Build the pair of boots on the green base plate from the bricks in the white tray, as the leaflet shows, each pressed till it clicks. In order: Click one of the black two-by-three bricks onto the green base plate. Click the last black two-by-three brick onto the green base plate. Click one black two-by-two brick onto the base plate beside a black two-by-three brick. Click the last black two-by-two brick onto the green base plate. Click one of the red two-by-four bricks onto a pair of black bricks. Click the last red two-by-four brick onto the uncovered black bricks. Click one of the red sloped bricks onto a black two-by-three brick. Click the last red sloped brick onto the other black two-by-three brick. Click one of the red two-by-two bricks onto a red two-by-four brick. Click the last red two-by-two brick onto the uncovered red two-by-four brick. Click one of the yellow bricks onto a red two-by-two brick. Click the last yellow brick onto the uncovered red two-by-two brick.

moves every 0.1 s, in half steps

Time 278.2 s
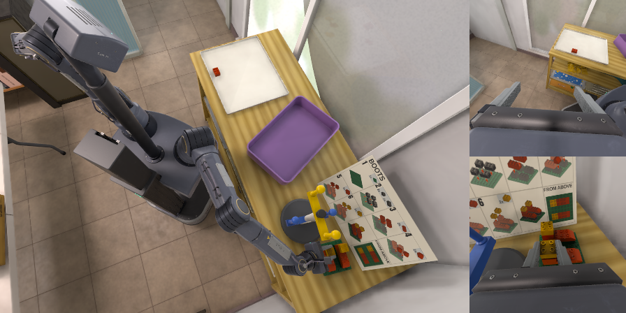C569 R607768246583553518521500402030e502702277 L347712457561562549563500422110e368638392

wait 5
R500498502
hold
hold
R500500502
hold
R500502502
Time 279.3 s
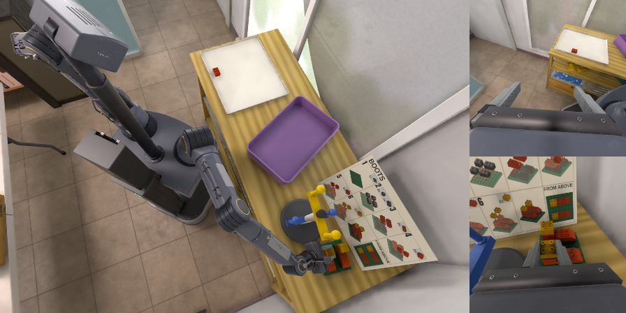C569 R607769247583553518521500402030e502702277 L347712457561562549563500422110e368638392

R500504502
R500504502
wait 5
R498506502500500502500
R498512502
R498518502498500504500
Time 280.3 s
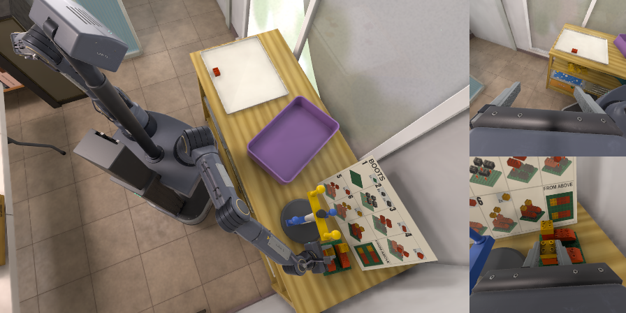C569 R607770247583552518521500402030e502703277 L347712457562562549563500422110e368638392

R498524502
R498526500500500506500
R496528500
hold
hold
R498514502498500504500
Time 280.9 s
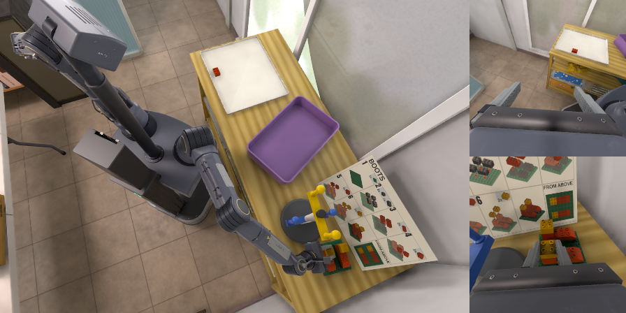C569 R607770247583553518521500402030e503704277 L346713457562562549563500422110e368638392

R500502502500500500514
R500500502
hold
hold
hold
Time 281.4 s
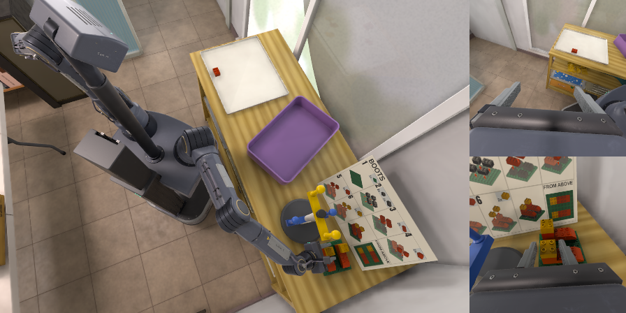C569 R607771247583552518521500402044e502703277 L347712457561562549563500422110e368638392

hold
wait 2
R482492497
R462484494498500500505
R440476490
R428470487500500500515
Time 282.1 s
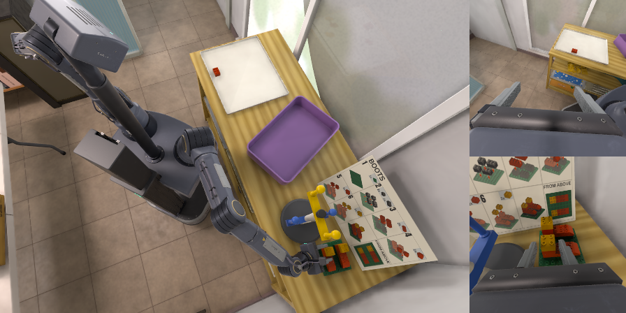C569 R601768245583553518521499402044e497699276 L347712457561562549563500422110e368638392

R417464483
R413460482500500500525
R411458482
R411460482500500500507
R419464485
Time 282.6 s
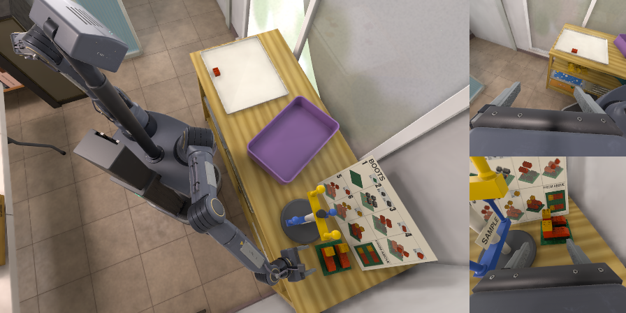C569 R578758240583553517521499402076e480687276 L347712457561562549563500422110e368638392

R430468487500498500504
R444474490
R462482494
R480490499
hold
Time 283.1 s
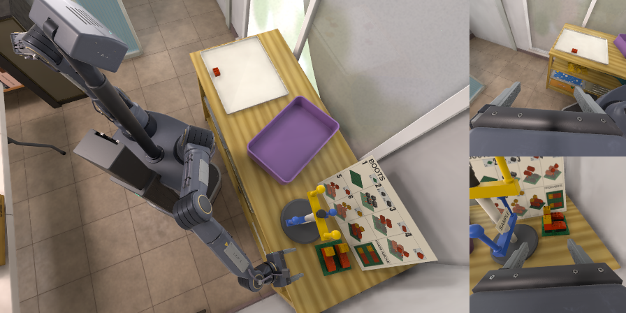C569 R565753238583553518521499402080e472682278 L347712457561562549563500422110e368638392

hold
R500500500
hold
hold
hold
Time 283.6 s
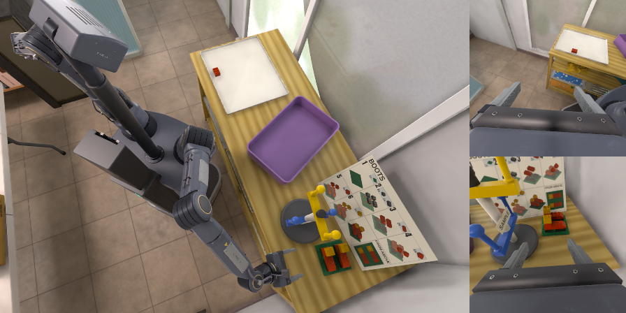C569 R565753238583553518521499402080e472682277 L347712457562562549563500422110e368638392

hold
hold
hold
hold
hold
